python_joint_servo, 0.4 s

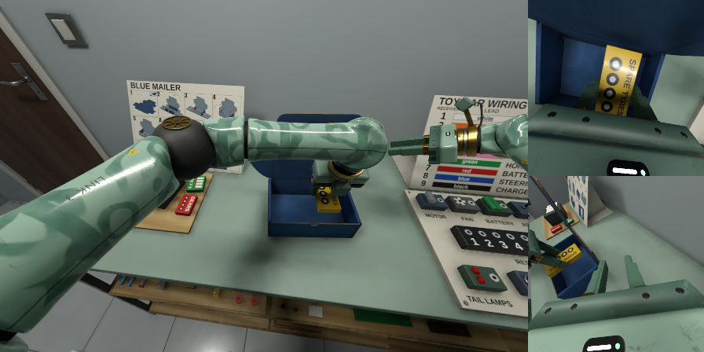R joints 73 51 -57 66 145 -74 -46, 645 -284 990, 36 79 -49, 91 -42 -1, 31. L joints 95 -9 -93 70 103 -104 120, 523 -106 919, 28 4 -96, 12 -99 -1, 54. Torso joints 282. Base. Head 8 46. Camera 169 10 1319, 69 10 -72, 14 -99 0
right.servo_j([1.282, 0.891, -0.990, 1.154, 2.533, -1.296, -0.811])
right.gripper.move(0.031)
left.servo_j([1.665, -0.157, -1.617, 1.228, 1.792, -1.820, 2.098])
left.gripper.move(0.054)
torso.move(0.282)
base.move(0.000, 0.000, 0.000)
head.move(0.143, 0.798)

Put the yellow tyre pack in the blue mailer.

right.servo_j([1.282, 0.891, -0.989, 1.154, 2.534, -1.297, -0.813])
left.servo_j([1.656, -0.211, -1.608, 1.147, 1.779, -1.807, 2.065])
left.gripper.move(0.050)
